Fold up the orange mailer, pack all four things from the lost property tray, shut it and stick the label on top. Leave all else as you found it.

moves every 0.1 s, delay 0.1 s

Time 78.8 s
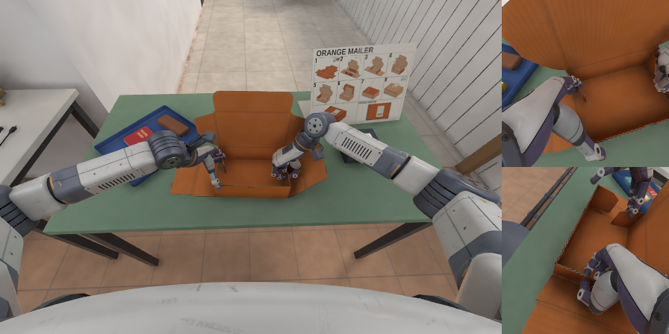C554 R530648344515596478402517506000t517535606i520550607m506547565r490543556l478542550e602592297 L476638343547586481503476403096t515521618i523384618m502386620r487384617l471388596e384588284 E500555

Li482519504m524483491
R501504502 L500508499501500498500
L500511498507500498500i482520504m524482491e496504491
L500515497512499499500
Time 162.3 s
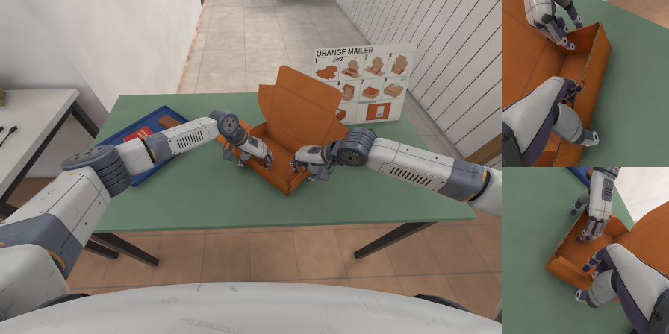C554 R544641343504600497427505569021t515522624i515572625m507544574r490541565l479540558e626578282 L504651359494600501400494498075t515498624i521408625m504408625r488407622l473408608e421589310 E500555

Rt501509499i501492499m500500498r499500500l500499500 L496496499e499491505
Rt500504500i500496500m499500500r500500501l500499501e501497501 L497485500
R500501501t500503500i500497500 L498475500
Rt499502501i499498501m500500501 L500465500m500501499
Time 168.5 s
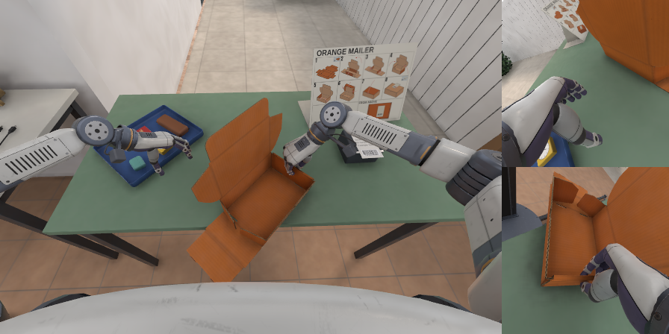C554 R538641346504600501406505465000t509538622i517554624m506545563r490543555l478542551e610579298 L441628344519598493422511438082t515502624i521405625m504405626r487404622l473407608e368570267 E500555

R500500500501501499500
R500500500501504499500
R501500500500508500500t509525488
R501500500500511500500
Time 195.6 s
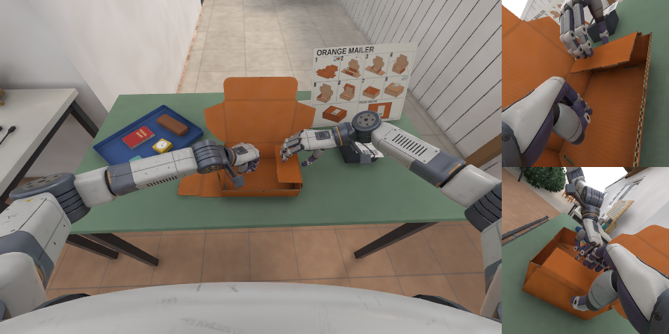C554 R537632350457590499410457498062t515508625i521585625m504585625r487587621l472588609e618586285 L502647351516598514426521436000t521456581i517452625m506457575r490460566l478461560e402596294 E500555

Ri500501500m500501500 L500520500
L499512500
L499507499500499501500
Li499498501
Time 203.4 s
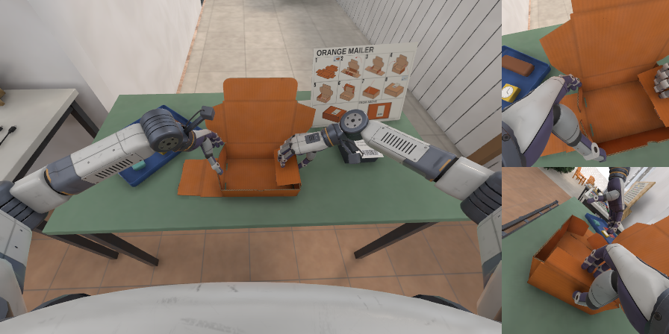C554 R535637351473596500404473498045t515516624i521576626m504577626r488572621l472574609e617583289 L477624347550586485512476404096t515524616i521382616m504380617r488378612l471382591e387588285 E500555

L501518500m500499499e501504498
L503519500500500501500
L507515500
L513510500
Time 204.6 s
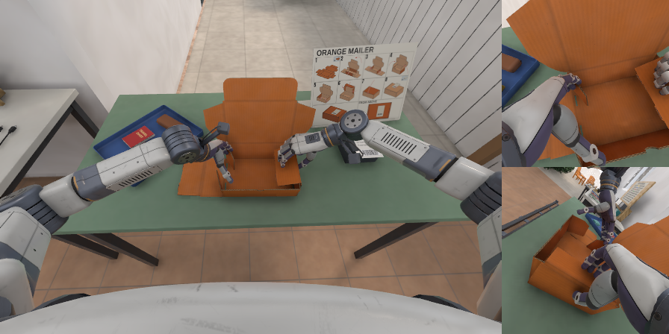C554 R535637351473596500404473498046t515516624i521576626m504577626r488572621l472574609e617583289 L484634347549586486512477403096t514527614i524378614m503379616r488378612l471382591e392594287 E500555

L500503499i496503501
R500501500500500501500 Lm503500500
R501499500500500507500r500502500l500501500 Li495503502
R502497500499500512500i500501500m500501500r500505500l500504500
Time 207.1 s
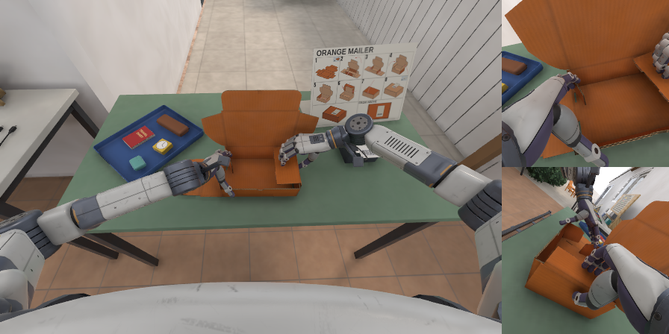C554 R535636351462592500408462498048t515515625i521578626m504578626r488578621l472580609e617587287 L485641342548587508515501401096t518531612i522375611m502377614r488376611l471380589e391603277 E500555

L511513502503486500500t496499500i489506502m510499500e523524495
Rm500500499 L507510502500491499500t498498501
Rt500504499 Lt501497502i495503501m505500500r500505503l501504504
Lt502494504i498504502m503501501
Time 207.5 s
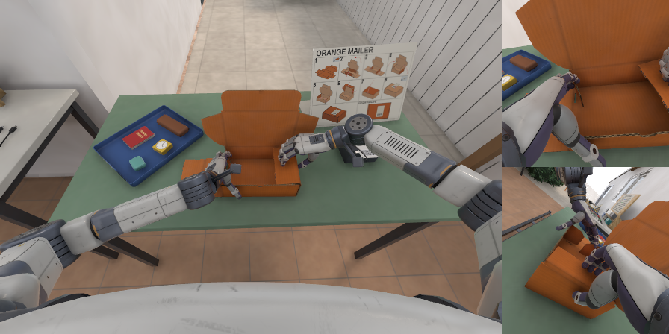C554 R535637351462592500408462499047t515516625i521578626m504578625r488578621l472580609e616587287 L487643343545587521529508405096t513531612i522374611m502376613r488376611l471380590e396609275 E500555

Lm502501501
hold
Li497503502
L500506500497501500500
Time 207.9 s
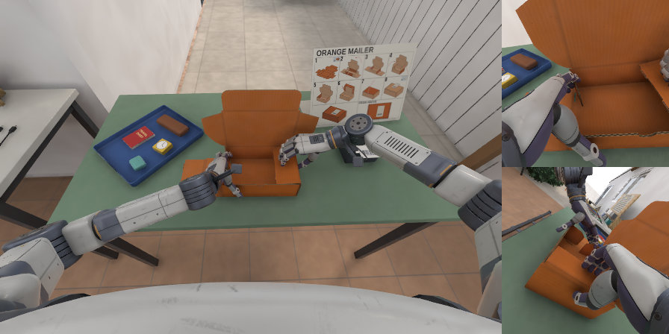C554 R535637351462592500408462498047t515516624i521578626m504578625r488578621l472580609e617587287 L488644343546586520529507405096t515528614i524375611m502376613r488381614l472384593e397609275 E500555

L499505500495501499500
R499503501500500497500i500498500r500494500l500495500 L499504500494502499500
R499508500500500490500t501510499i500495499m500498500 L499503501t500497502i496504503m502503502r500501501l500501501
R499511500500500485500t501512499i500493499m500497500e499486511
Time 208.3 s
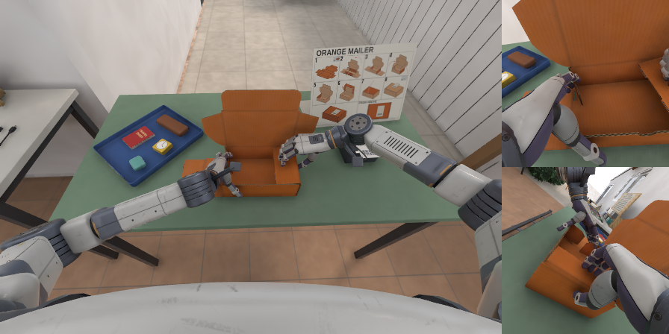C554 R535637351464593500407464498046t515517624i521577626m504578625r488575622l472577609e616587287 L487644343546587516528503404096t515527614i525375611m502375613r488381614l472384593e396608276 E500555

R499512500500500484500t500506500i500497500m500499500 Lt500498501i496504502
R499511501500501486500t500504500i500498500m500499500r500499500l501498500 Lt500499500
R500510501500500488500t500506500i500496500m500497500r500497500l501497500 Lt500500499
R501510501500500490500t500507499i500495500l500497500 Lt500501499i496502501
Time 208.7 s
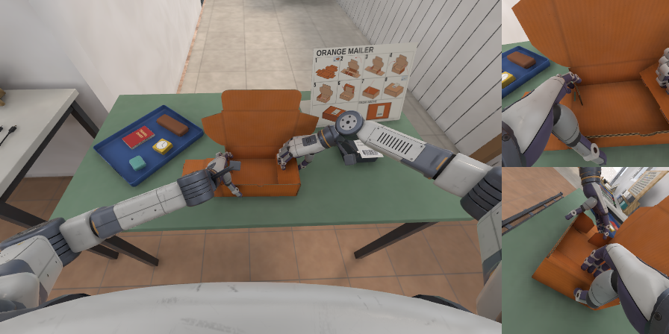C554 R536641351483599500401483499038t515522624i521573625m504576625r488572621l472574609e616582291 L487643343546587516528503404096t515526615i525376612m501376614r488382615l472385594e396608276 E500555

R502508500500500492500t501509498i500495499m500496499r500497500l500497500
R502507500500500495500t501510498i500494499m500496499r500497500l500496500 Li496501501
Rt501509498i500495499m500496500r500497500 Lm503502501
Rt501509498i500495499m500497500 Lt500501499
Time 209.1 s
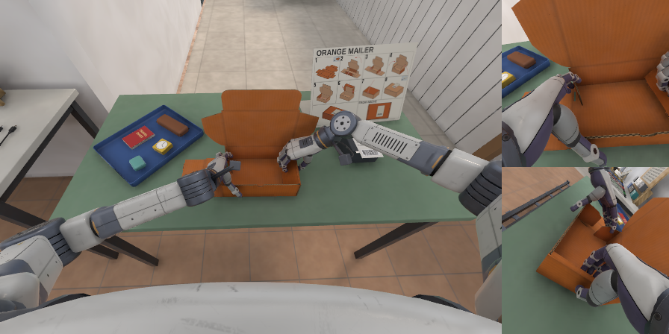C554 R537643351493600500400493499025t515529623i521567624m504570624r488567621l472569609e615580293 L487643343546587516528503404096t515527614i525375612m501376613r488382615l472385594e396608276 E500555

Rt501510498i500495499m500497500r500498500l500498500
Rt501511498i500494499
Rt501512498i500493499m500497500r500498500l500498500
Rt501513497i500493499m500497500r500498500l500498500
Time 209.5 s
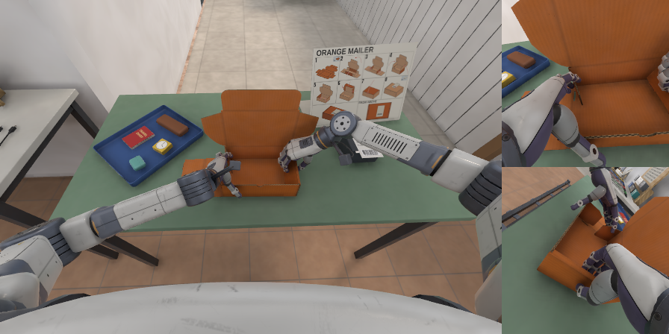C554 R537643351493600500400493499019t515531623i521564624m504567624r488565621l472567609e615580293 L487643343546587516528503404096t514528613i525375612m501376613r488382615l472385594e396608276 E500555

Rt501515495i499492498m500496499r500497500l500497500
Rt501515495m500496499r500497500l500497500
R498501501t500509498i500497499m500499500
Rt500503500i501500500m500501501
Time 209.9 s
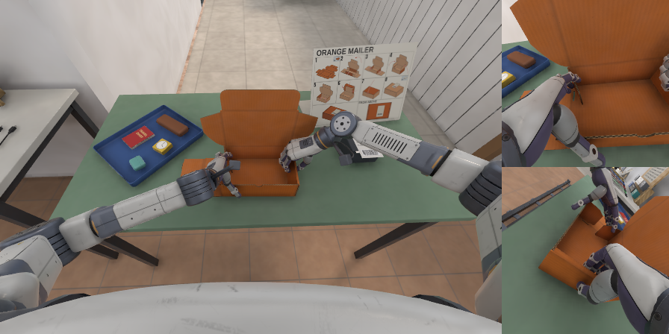C554 R537644351493600500400493499012t515534622i520561624m504563624r488562621l472564609e615580293 L487643343546587516528503404096t513528613i525375611m501375613r488382615l472385594e396608276 E500555

Rt500501500i500501501m500502501r500499500
R499500501500500499500t500500501m500502501 L501504500
R500500501500500498500 L501505500
R501500501500500497500t500505499i500498499 L501506500498500499500
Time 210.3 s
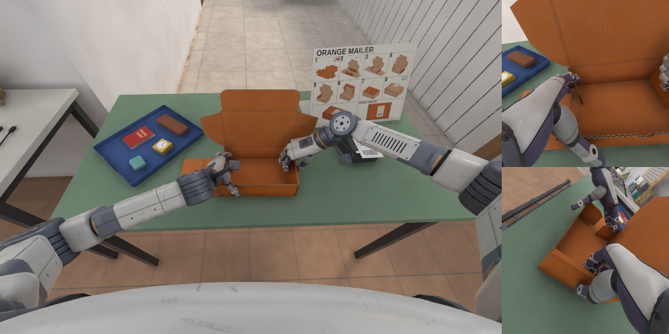C554 R537643351494600500400494499017t515532624i521563625m504565625r488562622l472563609e615580293 L487643343547587516528503404096t513528613i525375611m501375613r488382615l472385594e396608276 E500555

R502500501499500496500t501512496i500495498m500498499r500498499
R502500502500500496500t501513496i500494498m500497499
R502499502500500497500t501512496i500492498m500496499r500497499l500498500
R501498501
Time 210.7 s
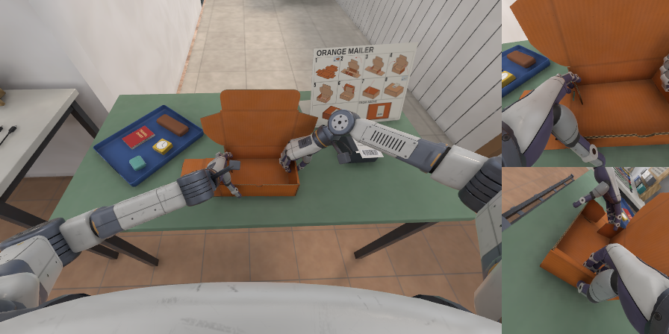C554 R538643351499600500400499499009t515537623i521560624m504562624r488561621l472563609e614579294 L487644343547587516528503404096t513528613i525374611m501375613r488382615l472385594e396608276 E500555

R502498501500500499500m500498500l500497500
Ri500494499m500498500r500498499
hold
Rt500508498i500493498l500499500
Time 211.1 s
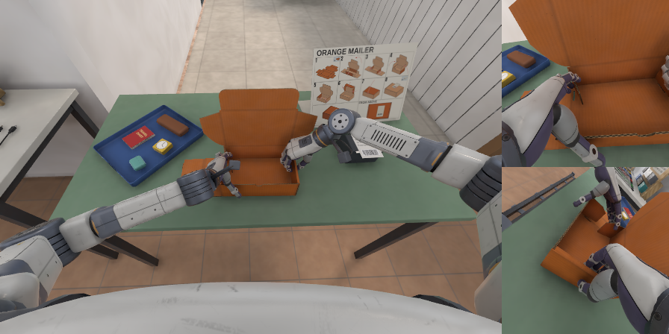C554 R538643351500600500400500499006t515539622i521559625m504560624r487560621l472560609e615578294 L487644343547587516528503404096t513528613i525374611m501375613r488382615l472385594e396608276 E500555

Rm500498500
Rt501509497m500497499l500499500
Rt501510497i499492498l501498500
Rm500497499
hold
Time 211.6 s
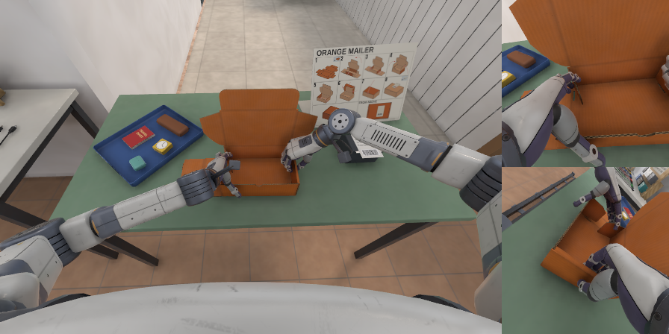C554 R538643351500600500400500499005t515539623i521558625m504559624r487559621l472559610e615578294 L487644343547587516528503404096t513528613i525374611m501375613r488382615l472385594e396608276 E500555

Ri500492497m500496499
Rt501511497i500491497
Rt501511496l500498499
hold
hold
Rt501512496i499491497m500495498l500499500
R501500501
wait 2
R500501502500501497500
R498503502500501495500
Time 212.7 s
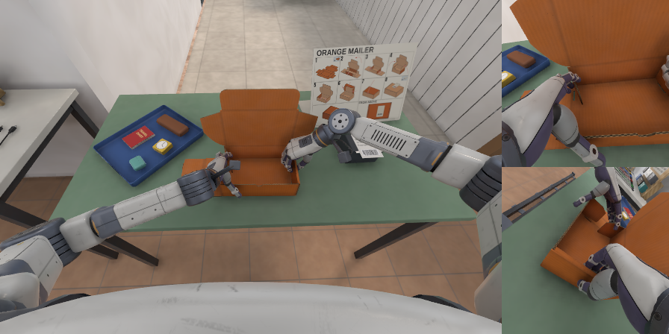C554 R539643351500600500400500499004t515539623i521558625m504558625r487559620l472558609e614578295 L487644343547587516528503404096t514528613i525374611m501375613r488382615l472385594e396608276 E500555

R496504502500500493500
R496505501500500492500r500500501
R496506501500500491500
R496507501500500490500
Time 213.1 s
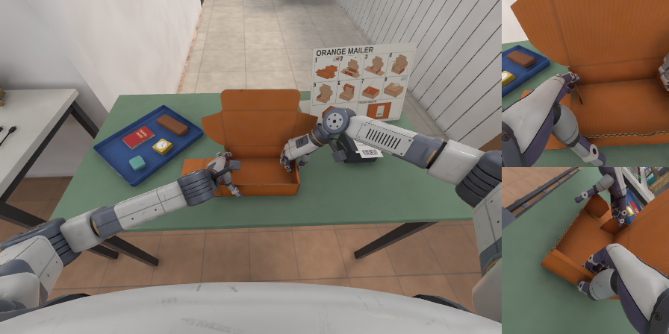C554 R538644351510600500400510499004t515537624i521557625m504557624r487559621l472557609e612577298 L487644343547587516528503404096t514528613i525374611m501375613r488382615l472385594e396608276 E500555

R497507501
Rt500515495i499494498r500498500l500499500
hold
hold
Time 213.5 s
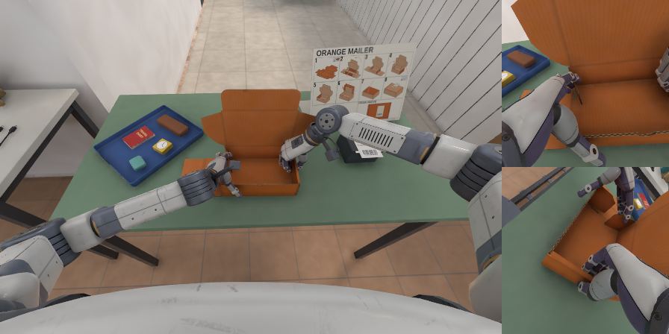C554 R538644352517599501401517499005t515536624i520555624m504556623r487558621l472557609e610576300 L487644343547587516528503404096t514528613i525374611m501375613r488382615l472385594e396608276 E500555

R501505501499500507500t501523491i500492497m500497499r500498499l500499500
R504503502499500514500t501524490i500491497r500498499e510507488 L500505500497501501500
R504503502500500513500t502525490 L499502500497501507500
Rt502523490m501496498l500499500 L498497500498500514500
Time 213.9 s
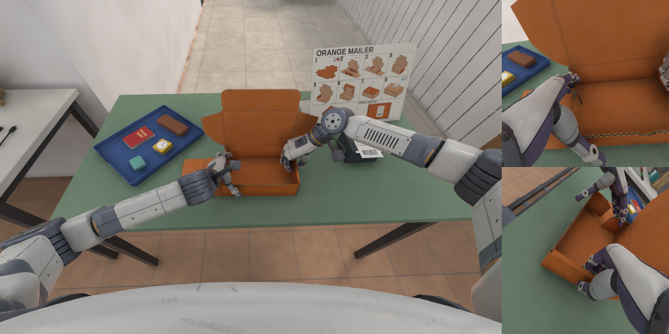C554 R538644352505600500400505499004t515538624i521556625m504557624r487557621l472556609e613577296 L487644343544589515528503404096t514528613i525374611m501375613r488382615l472385594e397608277 E500555

Rt501522491i499489496 L498489500498500516500
Rl501498499 L499481499499501515500t501501499m502500500r500494496l499495495
L500473498499501512500t501502499m502499500e510490521
L503470497500502509500t501504498i500498499m501497498r500494495e510489521
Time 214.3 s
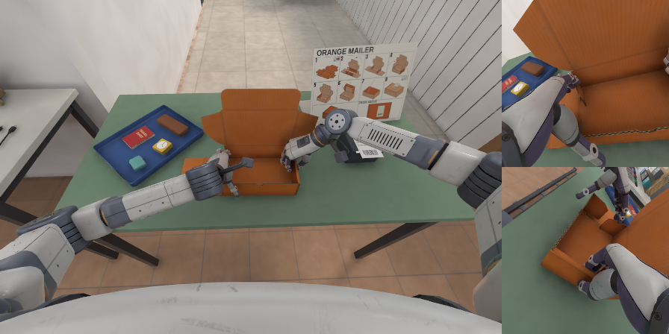C554 R538644352503600501400503499004t515538624i521556625m505557624r487557621l472556609e613577296 L486638342526596514526507404096t514529613i521377613m504377614r488377612l472382592e402606284 E500555

L513470497503506508500t501503498i500498498l499496496e513490522
L523475495505511509500t500504496i500496496m500496496r500496496l499496496
L532478495506514510500i500497497l499496495
L535480495507516510500t500504496i500496496m500496496r500495496l499496495
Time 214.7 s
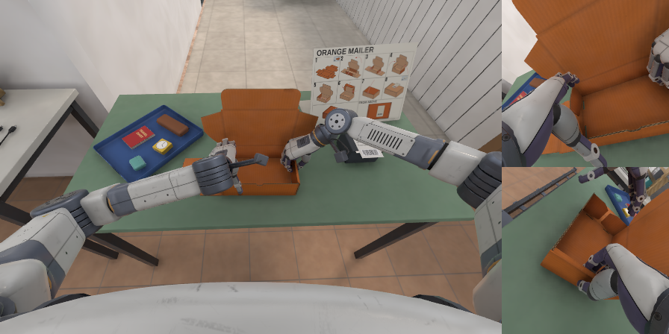C554 R538644352503600500400503499004t515538624i521556625m505557624r487557621l472556609e613577296 L493627340516597517514515402096t515534609i521373609m504373610r488372607l470378588e408603293 E500555

L537480496508517510500r500497497
L535482496507516509500e525489522
L524488497505511506500l499498497
hold
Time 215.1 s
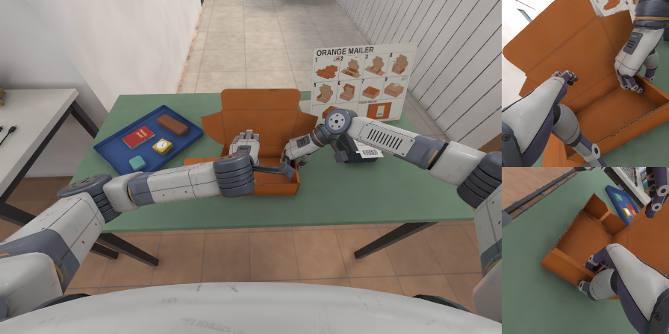C554 R538644352503600500400503499004t515538624i521557625m505557624r487557621l472556609e613577296 L505620339509597523492524403096t515536607i521371607m504370608r488369604l470377585e417600301 E500555

L501500500
hold
hold
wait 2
Rr501497499l500499500 L500501501
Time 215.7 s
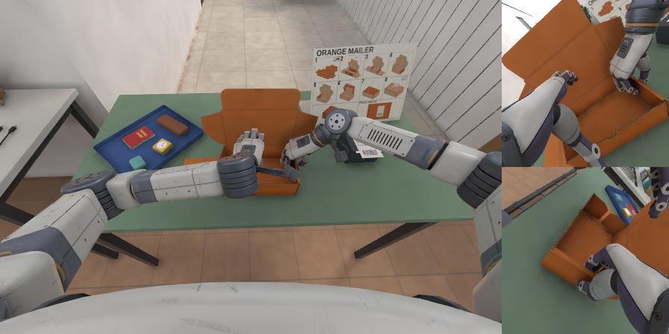C554 R538644352503600500400503499004t515538624i521556625m505557624r488557621l472556609e613577296 L505620339509597524491525403096t515536606i521371607m504370608r488369604l470377586e417600301 E500555

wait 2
Lt505497502i500499500
Lt532477510i502495498m500498501r499499500
Lt558445506i504491494m500487500r498498500l498498498
Lt560414486i505489492m500481496r497491497l495500500
Lt527400465i503494495m500485495r496491496l492498497
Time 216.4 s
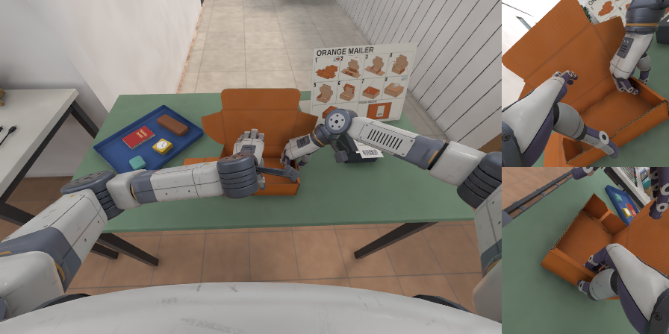C554 R538644352503600501400503499004t515538624i521556625m505557624r488557621l472556609e613577296 L505620339509597524491525403096t563499616i524363602m504360608r486367604l469377585e417600301 E500555

Lt487414460i502496496m500491495r497491495l492499498
Lt470449477l495501500
Lt479482494i499502503m500499500
Lt491504507i494520518m499519515r500508508l500503503
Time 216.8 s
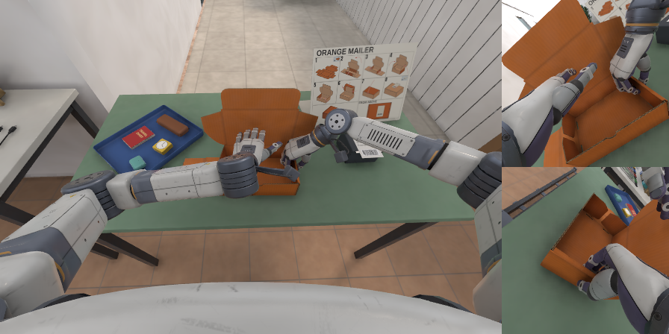C554 R538644352503600501400503499004t515538624i521556625m505557624r488557621l472556609e613577296 L505620339509597524491525403033t564400574i527357597m504347602r483356598l460377585e418600301 E500555

Lt492520513i490552530m499573521r502548522l502518513
Lt483534513i492579523m501601487r505590503l510560515
Lt471541503i497570508m503579458r507587462l516578484
Rt501521491i500490496l501498499 Lt472536494m502533458r505548447l513557460
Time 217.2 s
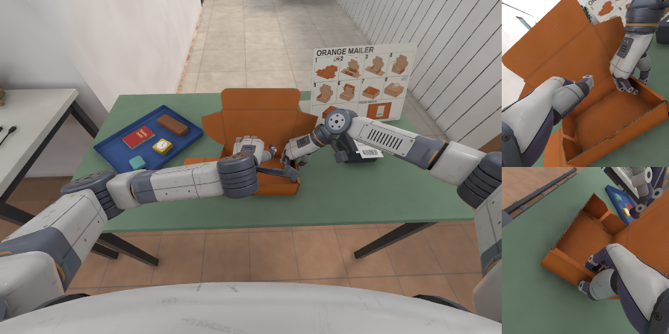C554 R538644352503600501400503499004t515538624i521556625m505557624r488557621l472556609e613577296 L505620339509597524491525403000t547425588i516425629m505441609r486432613l467423603e417600301 E500555

Lt481523493r502512466l510520463
Lt490511497i500504499m500502493
Lt494502497m500500495r500500497l501500495
L509502500501500501500t497501498l500500498
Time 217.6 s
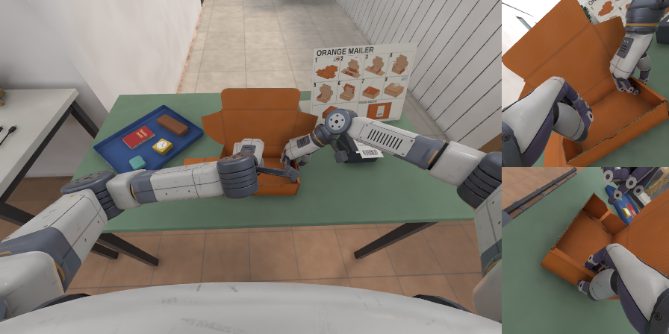C554 R538644352503600501400503499004t515538624i522556625m505557624r488557621l473556609e613577296 L505620339509597524491525403000t523455583i517451625m506457577r490460567l478461561e417600301 E500555

L525506498503501501500
L540508495505501502500t499501498
L546510494506501502500e545507506
L546510494506500502500e546505506
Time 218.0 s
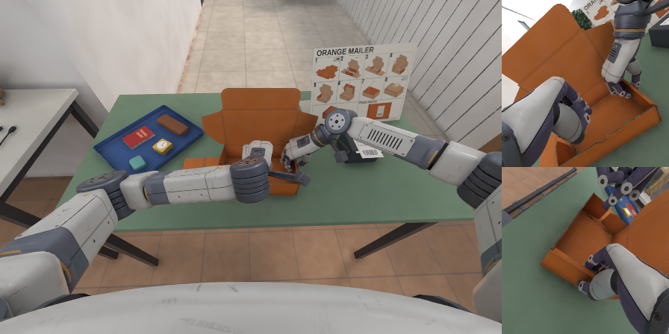C554 R538644352503600500400503499004t515538624i522556625m505557624r488557621l473556609e613577296 L515622338507596528490529405000t521456580i517452625m506456574r490459566l478461560e430602303 E500555

L545510495506500502500e545504503
L542511495506501502500e542505500
L536511496505501501500e535504498
L526514497503500501500e524504496
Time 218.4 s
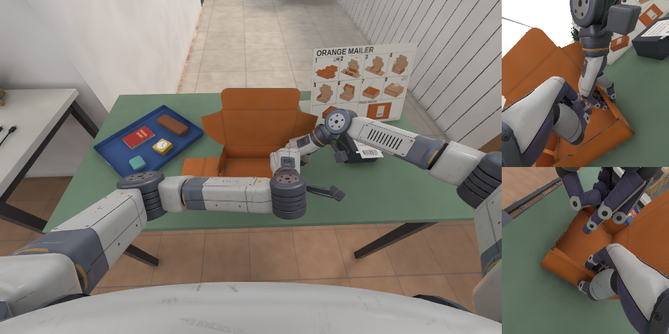C554 R538644352503600500400503499004t515538623i522556625m505557624r488557621l473556609e613578296 L532626336505593535488536407000t521456580i517452625m506456574r490459566l478461560e446604303 E500555

L513516499502500500500e512505495
L504515500e502504496
hold
hold
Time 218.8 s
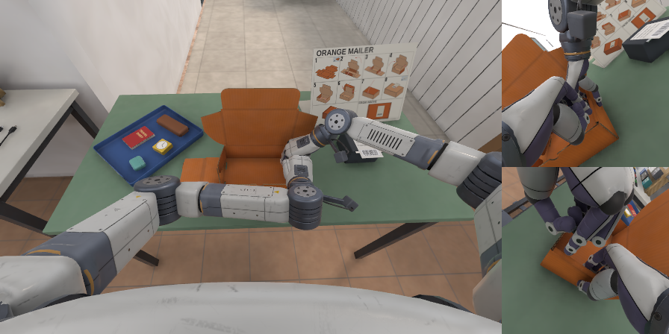C554 R538644352503600501400503499004t515538623i522556625m505557624r488557621l473556609e613577296 L537632335504593538488538408000t521456580i517452625m506456574r490459566l478461560e449605302 E500555

hold
R500504500t501519493i499491497r500496498l501499500 L501504500499500500500
R500505501t500515494i499493497m500496498r500497499 L501507499
Rt500513496i499494498 L501509499
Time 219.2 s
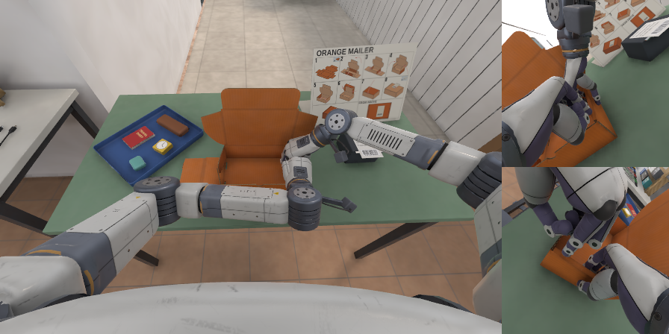C554 R538644352503600501400503499004t515538624i521556625m505557624r488557621l473556609e613578296 L537633335505593537488537408000t521456580i517452625m506456574r490459566l478461560e449606302 E500555

R500505501t500512496i499495498m500497499r500498499 L500508500
Rt500511497i499496499l500499500 L500510501
Rt500510497m500498499 L500512502i500502499
Ri500497499
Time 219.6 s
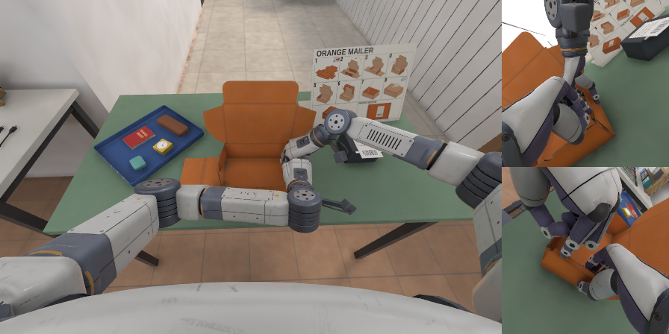C554 R538644352504600501400504499005t515537624i521556625m505557624r487557621l473556609e613578297 L538633335505592538488539408000t521456580i517451625m506456574r490459566l478461560e449606302 E500555

Rt500510497 L499512502i500503499
Rt500509497
Ri500498499
Rr500499500 Li501503499
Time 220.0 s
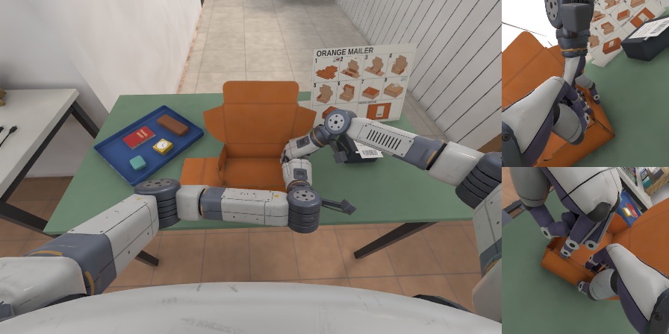C554 R538645352504600501400504499005t515536624i521557625m505557623r487557621l473556609e613578297 L538634335506592538488539409000t521456580i517451625m506456574r490459566l478461560e449607302 E500555

Rm500499500 Li501504499
hold
Rt500508498i500498500l500499500
Rt500504499i500499500m500499500
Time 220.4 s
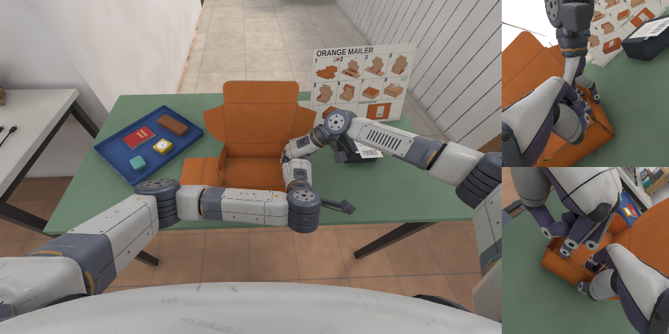C554 R538645352504600501400504499006t515536624i521557625m505557624r487557621l473556609e613578297 L538634335505592538489539409000t521456580i517452625m506456574r490459566l478461560e449607301 E500555

Rt500499500i500501500m500500499r500501500l500501500
R500504501499500500500t500498500i500503500m500503500r500503500l500502500 Li500503499
Rt500496500i500505500m500505500r500504500l501503500
Rt500496500r500505500l500505500
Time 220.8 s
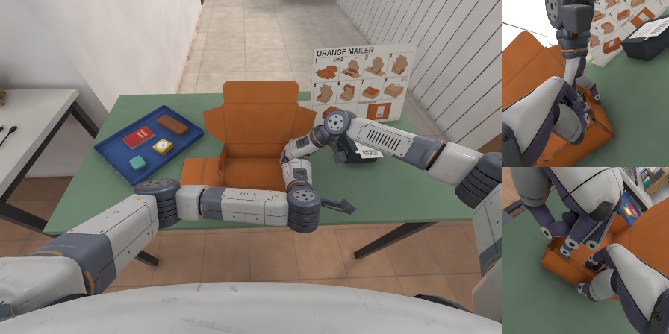C554 R538645352504600500400504499011t515533624i521560625m505560624r487560621l473558609e613578296 L538634335506592538489539409000t521456580i517452625m506456574r490459566l478461560e449607301 E500555

Rt500496500m500502500r500504500l500505500
Ri500502500m500502501r500504500l500507500
Rt500498500i500503500m500503501l500507500
R501493502500500501500t500497500i500504500m500504501r500503500l500506500
